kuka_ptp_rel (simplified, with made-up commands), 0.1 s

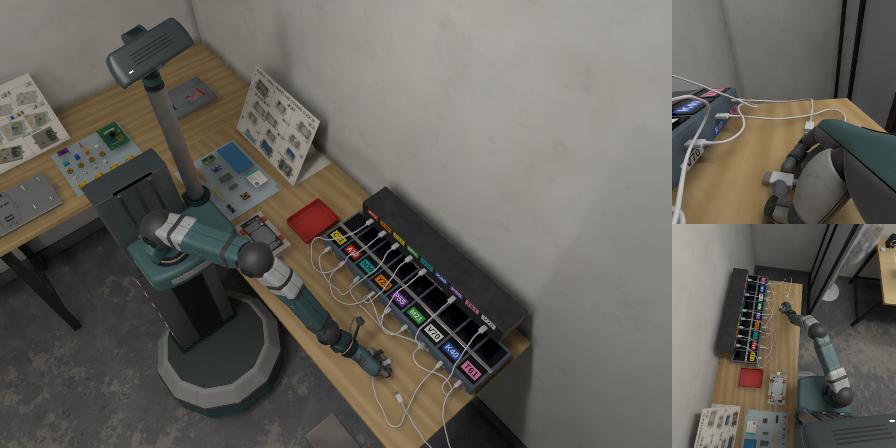R joints -25 75 76 -26 59, 712 338 1, 23 67 -70, 95 -32 0, 5, tips 18 32 107, 18 59 108, 7 45 66. Torso joints 711. Base. Camera 1127 -161 1703, -45 35 -82, 64 76 -3

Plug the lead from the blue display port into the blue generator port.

PTP_REL {A1 0.00, A2 -0.52, A3 0.39, A4 0.13, A5 0.00}
GRIP(0.0)
